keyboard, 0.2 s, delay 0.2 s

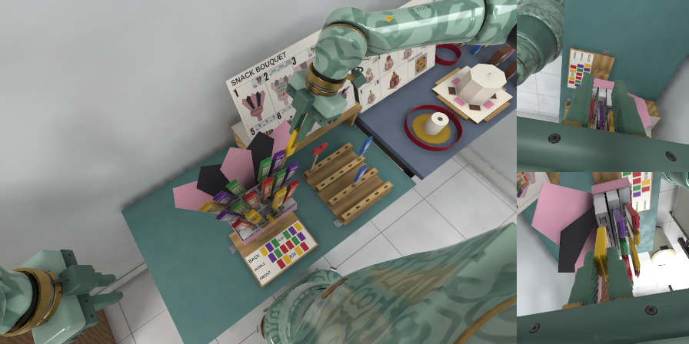R 59 505 334, -29 94 -21, 58 0 -81, 12. L -267 468 18, 14 98 12, -57 -1 82, 22. Base. Camera 905, -5 90 43, 100 5 0

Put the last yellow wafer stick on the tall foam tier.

R> x2
